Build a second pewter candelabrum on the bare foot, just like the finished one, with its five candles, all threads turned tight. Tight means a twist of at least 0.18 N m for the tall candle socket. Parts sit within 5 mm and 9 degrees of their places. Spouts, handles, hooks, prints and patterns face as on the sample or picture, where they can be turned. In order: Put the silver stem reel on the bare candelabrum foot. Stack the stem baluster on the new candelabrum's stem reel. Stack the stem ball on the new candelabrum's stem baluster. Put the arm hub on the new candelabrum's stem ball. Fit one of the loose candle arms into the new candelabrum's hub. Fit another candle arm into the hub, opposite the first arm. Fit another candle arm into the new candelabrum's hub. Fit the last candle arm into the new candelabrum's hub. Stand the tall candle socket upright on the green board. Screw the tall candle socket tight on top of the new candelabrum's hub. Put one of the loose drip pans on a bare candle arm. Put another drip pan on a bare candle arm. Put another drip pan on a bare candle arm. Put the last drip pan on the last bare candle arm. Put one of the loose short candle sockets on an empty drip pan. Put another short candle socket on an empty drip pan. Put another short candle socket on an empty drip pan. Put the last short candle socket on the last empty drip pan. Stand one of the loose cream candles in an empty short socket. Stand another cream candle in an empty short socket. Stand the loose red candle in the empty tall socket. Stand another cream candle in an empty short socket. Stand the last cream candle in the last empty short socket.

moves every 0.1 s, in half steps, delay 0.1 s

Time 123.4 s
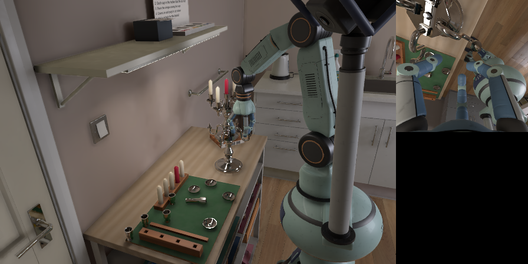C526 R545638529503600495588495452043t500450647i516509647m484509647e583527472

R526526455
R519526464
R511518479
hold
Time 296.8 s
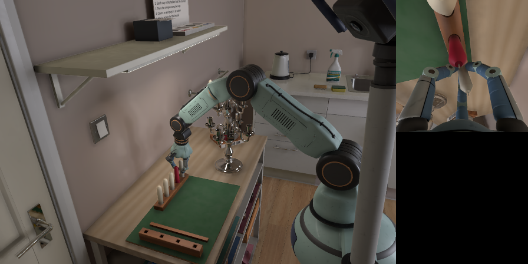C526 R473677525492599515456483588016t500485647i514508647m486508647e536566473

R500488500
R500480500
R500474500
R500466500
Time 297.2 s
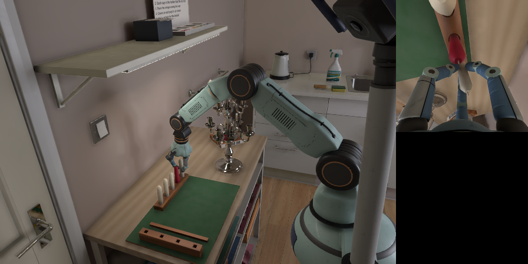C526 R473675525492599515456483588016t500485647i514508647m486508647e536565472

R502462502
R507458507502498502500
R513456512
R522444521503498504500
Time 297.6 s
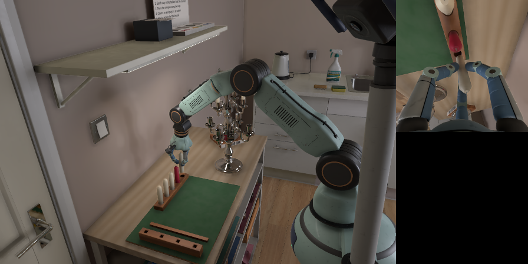C526 R474667525491598516455482588016t500485647i514508647m486508647e539561471

R533430528503498506500
R540420535501498506500
R545416540501496504500
R547418544
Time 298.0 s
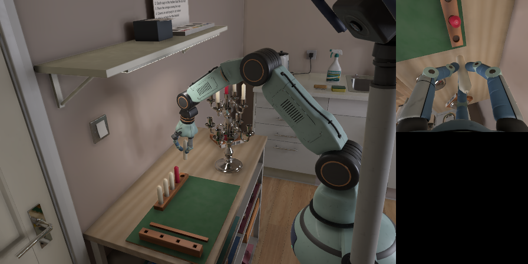C526 R480652531487598517455479587016t500485647i514508647m486508647e547552470

R551418547500496500500
R550422549
R554422553500498498500
R556428555499498496500
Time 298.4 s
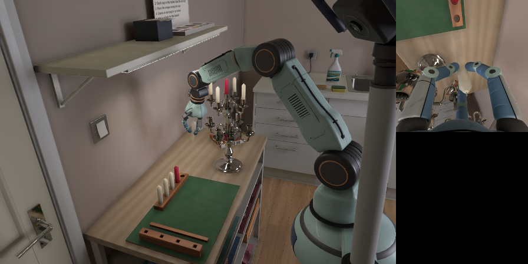C526 R491634541485597517453478585016t500485647i514508647m486508647e556546470

R555432557497496494500
R555440563495496493500
R552450569495498491500t500507496i493498497m507494496
R542472568495498491500t500508496i492497497m507493496
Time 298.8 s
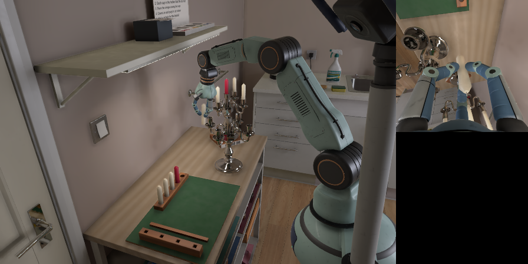C526 R503619553488598515450481584016t500485647i514508647m486508647e561546475

R528488564495498491500
R514504550497498494500m508493496
R502514534499500494500
R498510518i493495496
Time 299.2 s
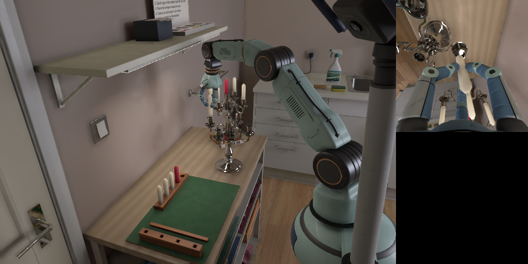C526 R510616566494599511448488584015t500486647i513509647m485508647e560556486

hold
R500500500
hold
Rt500506497i495497497m507495496
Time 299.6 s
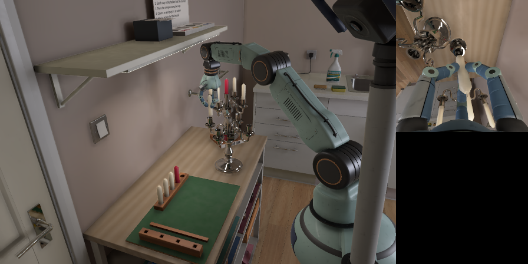C526 R510617569496599511448489584015t500486647i513508647m485508647e559559489

R499500496t500505498i496497498m506495497
R497500492502500502500m507495497
R497500490
R497500488502500502500
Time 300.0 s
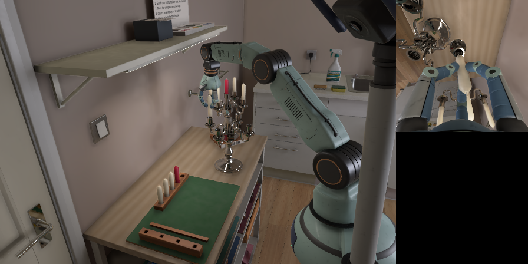C526 R509617568495599512448487584016t500485647i514508647m486508647e559558487

R497502490504500502500
R497502490
R497504492502500502500t500507497m507495496
R499506494i494497497
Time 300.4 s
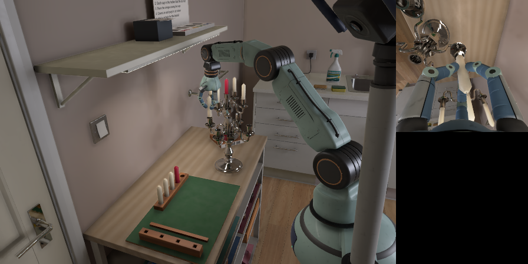C526 R509618566493599513448485584016t500485647i514508647m486508647e560554484

R500508498
R500510500
R500510500
R500510500
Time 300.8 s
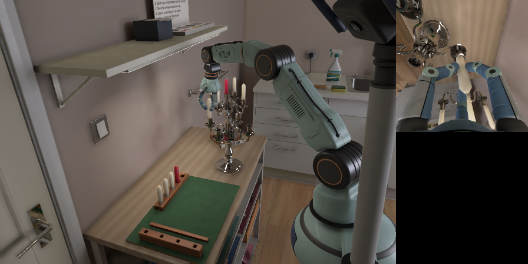C526 R508620565493599514448485584016t500485647i514508646m486508647e560554484

Rm508495496
R500500500t500507497i493496497m508494496
hold
R500500500
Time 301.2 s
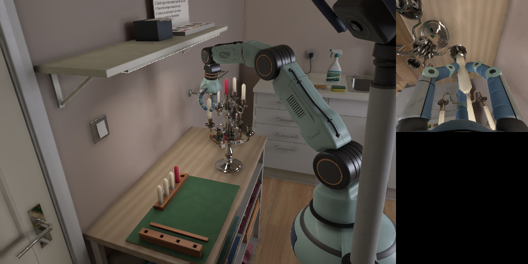C526 R508620565493599514448484584016t500485647i514508646m486508647e560554484

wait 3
Rt500508496i492495496m509493495
Rt500514493i485491491m516489490
Rt500520489i477487485m524485484
R500504500
R500506500m524485484
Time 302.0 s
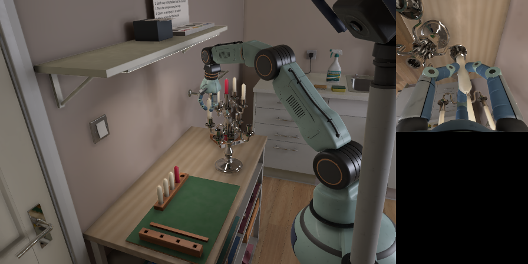C526 R508620565493599514448485584014t500486647i513508646m487508646e560554484

R500510500
R500514500
R500516502
R498516502
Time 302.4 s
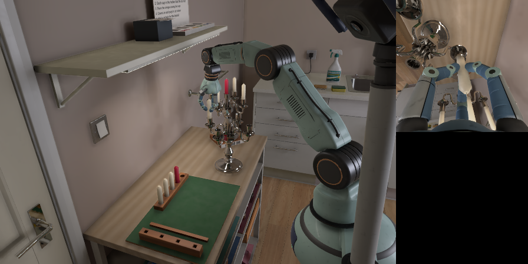C526 R509621565493599514448484584014t500487646i513508646m487508646e560553484

R498516502
R500518502
R500518502
R500518500
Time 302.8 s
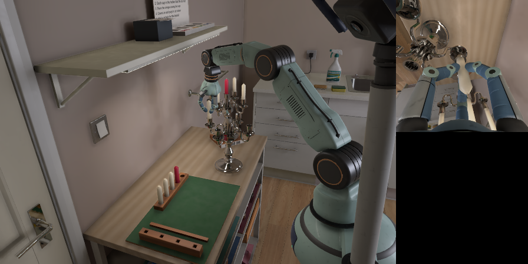C526 R508623565493599514448484584014t500487646i513508646m487508646e560554484

R498518500
R498518502
hold
R500500502500500500500
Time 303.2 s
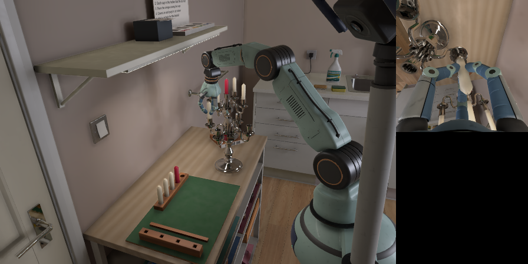C526 R508624565493599514448484584014t500487646i513508646m487509646e560554484

hold
hold
hold
Rm523484483
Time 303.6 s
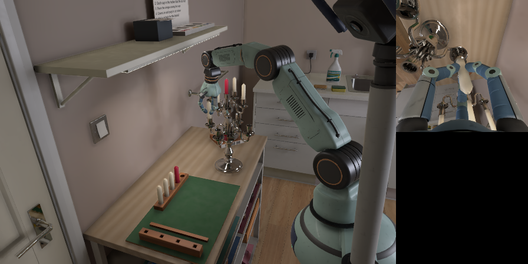C526 R508624565493599514448484584014t500487646i513508646m487508646e560554484

hold
Rt500516492i480488488m520486487
Rt500507497i491495496m509494496
R500500500t500499500i501500500m500501500
Rt500497500i502501500m498501500
Rt500496500i504502500m496502500
Rt500488499i509506499m490505499
Rt500488500i509505500
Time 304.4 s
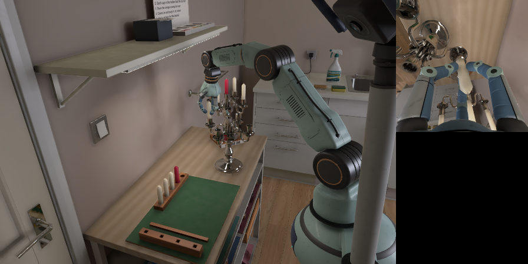C526 R508624565493599514448484584021t500483647i516509647m484510647e560554484

Rt500497500i502501500m498501500
R505502489t500498500i502501500m499500500
R515504474
R521504462
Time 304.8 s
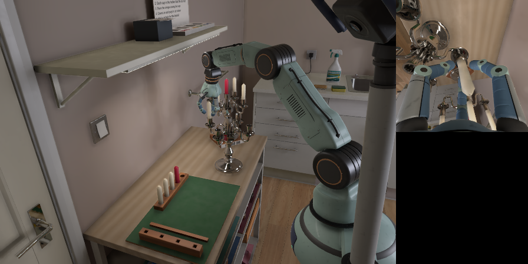C526 R509625564493599514448484584035t500475646i522513646m478513647e560553483

R519506460
R503510456498504500500
R484512448496508500500
R464516435496510500500
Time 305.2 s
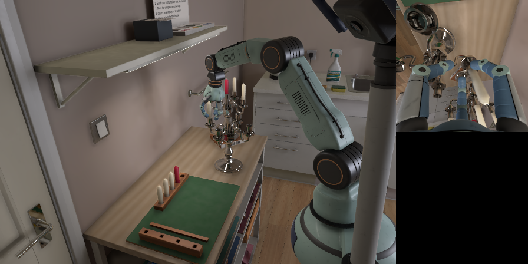C526 R511626555493599514450484585037t500474646i523513646m478513646e563546476

R447520423496514500500
R438522416494516499500
R434524415494514499500
R432528415494514499500
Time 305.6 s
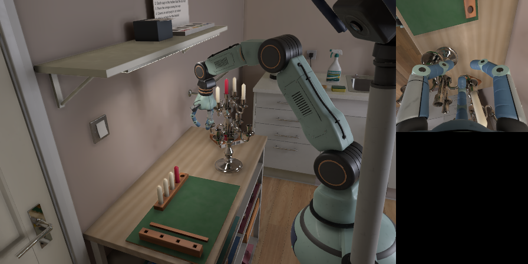C526 R500631538494599511459487590037t500473646i523513646m478513646e560544469

R430530415494516499500
R432530417494516499500
R434532417494516499500
R432534417494516499500
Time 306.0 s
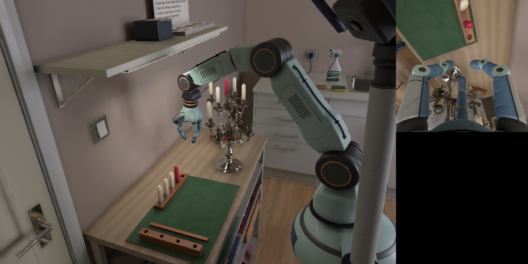C526 R485637519496600508470491595037t500473646i523513646m478513646e553545464

R431534419494516499500
R433538419494516499500
R435540420494516499500
R435542420496514500500
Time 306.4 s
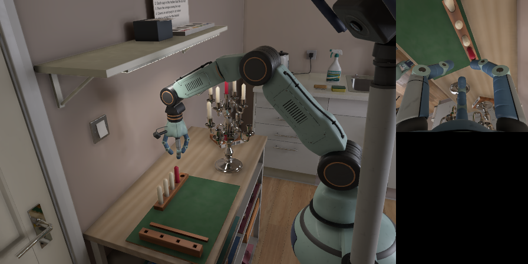C526 R471645501498600504482495598037t500473646i523513646m478513646e544550460

R437544420496514500500
R442544428496514500500
R453542440496512500500
R465534453496510500500
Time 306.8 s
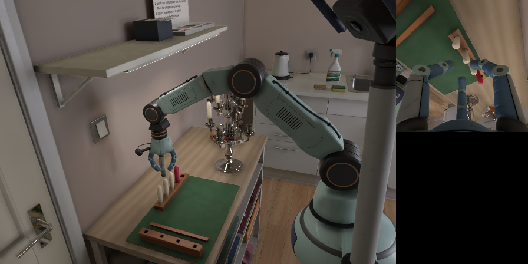C526 R458655485500600502492498600037t500473646i523513646m478513646e534557455

R476526467498508502500
R486516482498504502500
R495506493
hold
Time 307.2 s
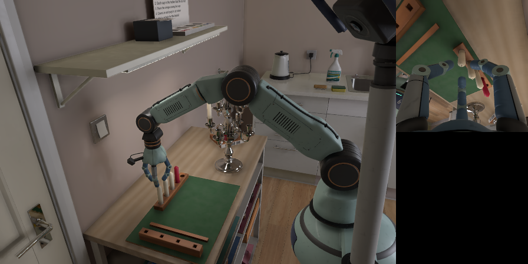C526 R453659478500600500497500600037t500473646i523513646m478513646e529562453

hold
R502516502m501500500
R503534504t500503499i495497498m505497498
R501542504t500503500i498499500m501499500
R500542502i497498499m503498499
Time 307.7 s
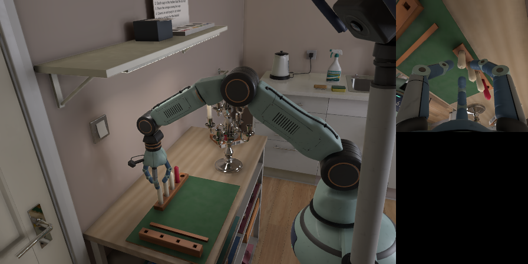C526 R454663479500600500497500600035t500474646i522513646m479512646e528563453

R500538500i500500501m499501501
R500528500t500501500i498499500m503498500
Rt500499501i502501501m499501501
R502504500t500500501i501500501
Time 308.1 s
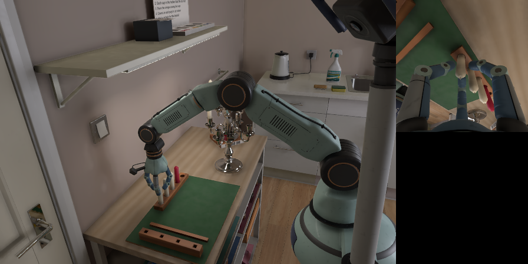C526 R453671479500600500497500600031t500477646i520512646m480511646e526567454

hold
hold
Rt500506500i496498500m504498500
Ri495498500
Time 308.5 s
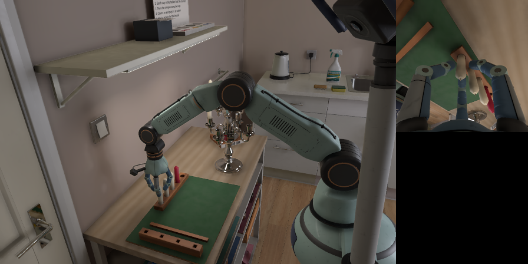C526 R454671479500600500497500600032t500477647i521512647m480512647e526567454

Rt500506500i495498500m504497500
Rt500506500i495497500m504497500
Rt500506500i495497500m504497500
Rt500506500i495497500m504498500
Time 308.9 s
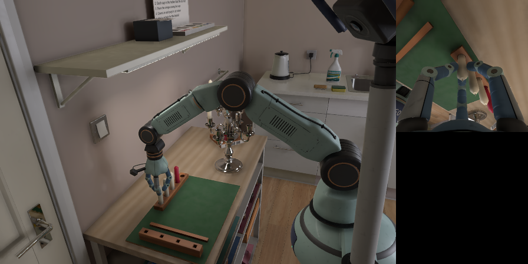C526 R454671479500600500497500600019t500484647i515509647m484509647e526567454

Rt500502499i499499499m502499499
Rt500505497i495497497m506497497
Rt500507496i492495495m509494495
hold
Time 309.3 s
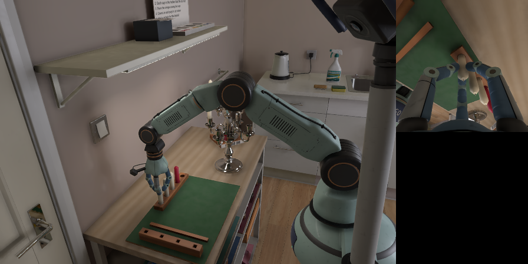C526 R454671479500600500497500600016t500486647i514509647m486509647e526567454

hold
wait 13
R500494500
R500488500
R500480500
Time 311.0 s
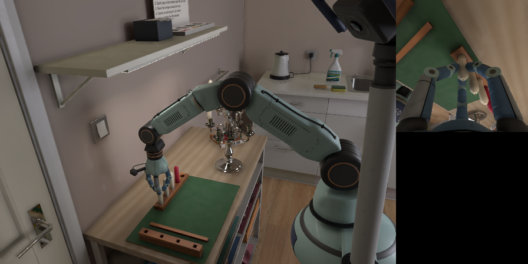C526 R454671479500600500497500600015t500486647i514508646m486508647e526567454

R500474500
R500466500
R502462500
R514464504498500500500
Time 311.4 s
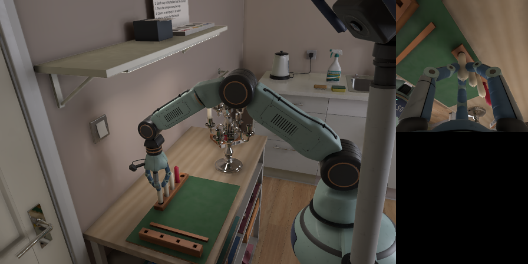C526 R454665479500600500497500600015t500486647i514508646m486508647e528564454

R527462511494500501500
R546454522490498503500
R561442530488498503500
R568436535488498503500
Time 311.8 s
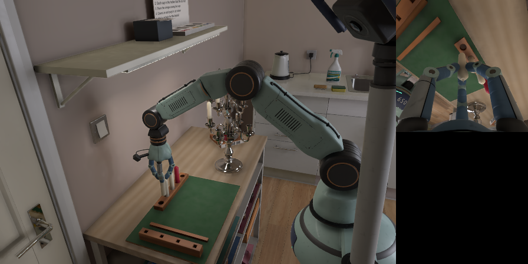C526 R459657481498600496496504600015t500486647i514508646m486508647e534557455

R574434541488498503500
R575436546490498501500
R575436547490498501500
R575436549490498501500
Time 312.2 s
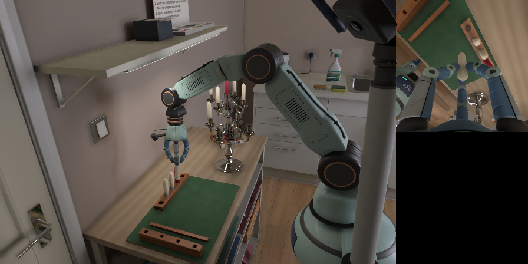C526 R475643490496599487494512599015t500486647i514508646m486508647e546547458

R576438554492498501500
R574440555494498501500
R572444557496498501500
R571446559496498500500
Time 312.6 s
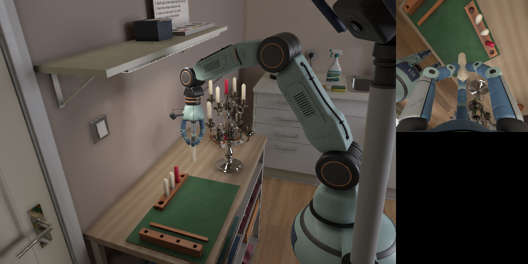C526 R491629501495598481493518598015t500486647i514508646m486508647e558540460

R571446563
R568448567
R570450569500498500500
R568456571
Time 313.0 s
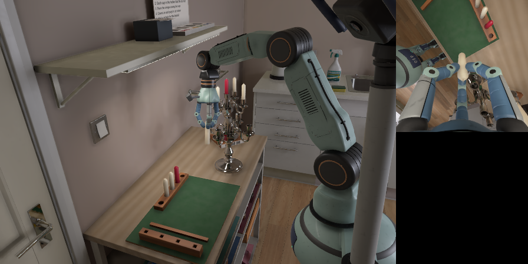C526 R506617515495598479492520598015t500486647i514508646m486508647e565538463

R567458575
R565462577502498498500
R563466580506498497500i492497496m507494495
R560472584506498497500
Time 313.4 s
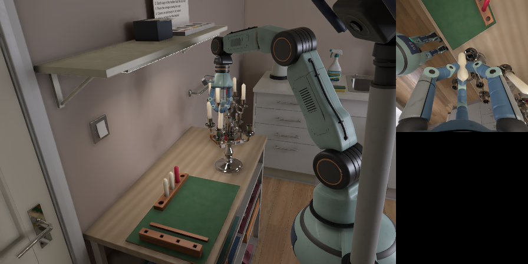C526 R521608531494598480490520598015t500486647i514508646m486508647e570539470

R558476586506498497500
R557484590508498497500
R555492591510498497500i494496497m508495496
R549504593510498497500
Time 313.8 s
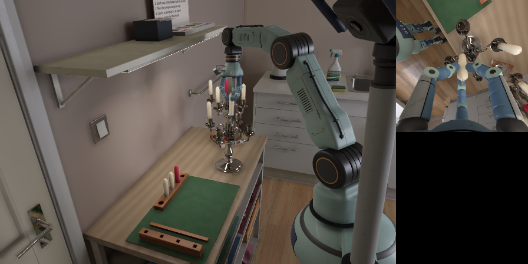C526 R534602550497599485489515598015t500486647i513509646m485508646e572545480

R543514590512500497500
R535524579512500497500
R527530562510498497500
R517530542508498497500
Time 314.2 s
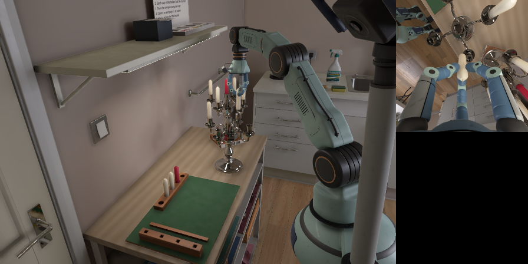C526 R544605569498600492489507599015t500486647i513509646m485508646e573555493

R509526527506500499500
R503514512
R500504504
hold
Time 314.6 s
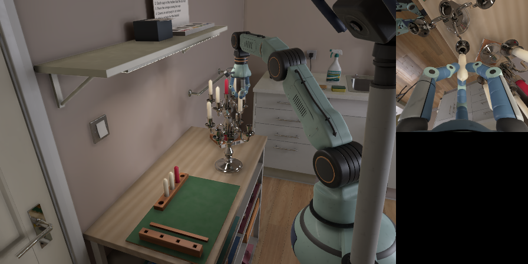C526 R546610576499600496488504599015t500486647i513509646m485508646e574559496

hold
R500500498
R499500496502500500500
R495502493
R493504491502500500500i494495497m508496497
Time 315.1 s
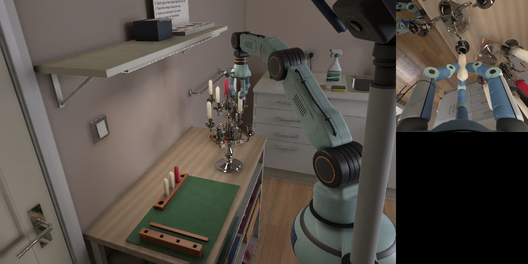C526 R546610576499600497488503599015t500486647i513509646m485508646e574558495

R493504491
R493504493
R495506493502500500500
R497508496
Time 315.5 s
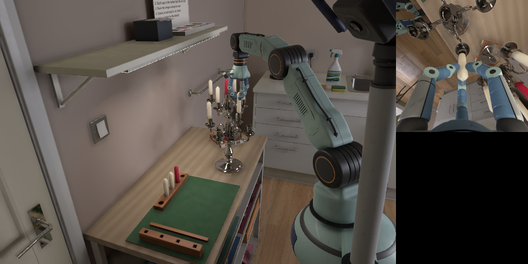C526 R544611574499600498488502599015t500486647i514508646m486508646e573556493

R498510498
R500510500500500502500
R500512500
R500510500
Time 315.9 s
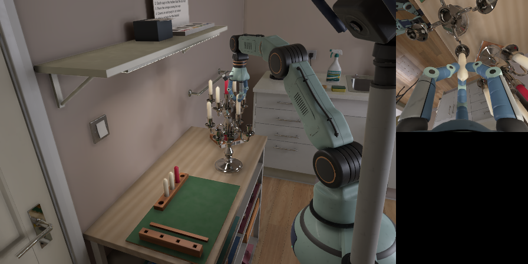C526 R544613573498600499488501599015t500486647i514508646m486508646e573554492

R500510500
hold
R500498500
hold
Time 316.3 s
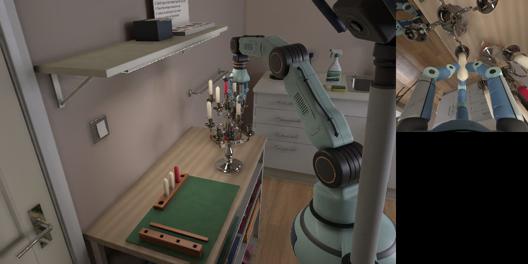C526 R544615573498600499488501599015t500486647i514508646m486508646e573554492

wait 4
Rt500511495i488493494m513492493
Rt500517491i481488488m520487487
R500502500t500519489i477486485m523486484
R500506500m523486484
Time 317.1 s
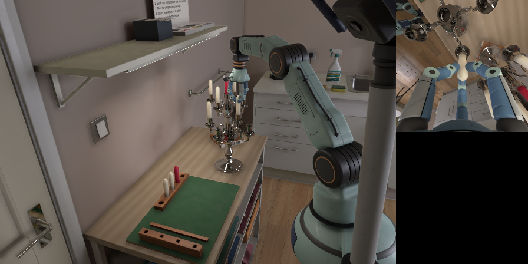C526 R544614573498600499488501599014t500487647i513508646m486508646e573554492

R500508500i478487485
R500510500
R500514500
R500516500
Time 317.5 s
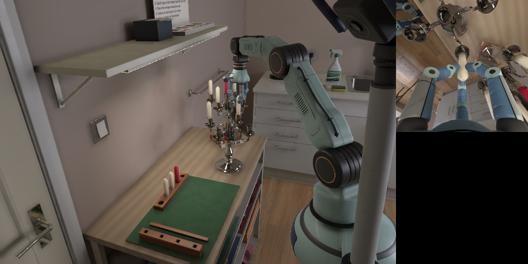C526 R544615573498600499488501599013t500487646i513508646m487508646e573554492

R500516500
R498516500
R498516500
R500518500
